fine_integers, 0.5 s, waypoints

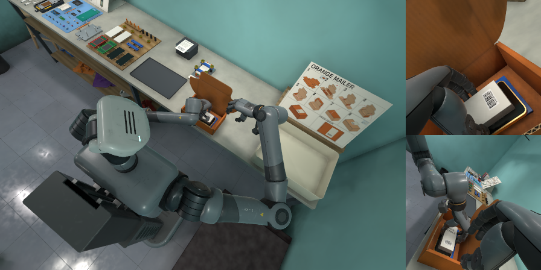R 522 -157 1032, 6 25 -97, 18 95 25, 35, tips 17 21 124, 26 73 125, 6 73 125, -15 73 121. L 557 10 841, 1 0 -100, -100 2 -1, 51, tips 17 -11 124, 26 -79 125, 6 -79 125, -15 -79 121. Base. Camera 4 -237 1775, 41 17 -89, 55 -83 10
52176,-15663,103247,2909,30664,3941,3536,1660,2109,12350,2589,7290,12462,560,7299,12473,-1491,7299,12116,55669,1034,84075,-22026,22368,-87,5130,1661,-1118,12382,2647,-7907,12500,560,-7889,12493,-1544,-7883,12096,0,0,0

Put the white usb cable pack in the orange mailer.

52157,-15642,103263,2909,30662,3942,3564,1664,2085,12352,2553,7299,12458,560,7322,12469,-1459,7246,12110,55667,1039,84088,-22025,22367,-79,6711,1638,-444,12377,2765,-8795,12500,560,-8882,12491,-1660,-8857,12095,2,0,-3
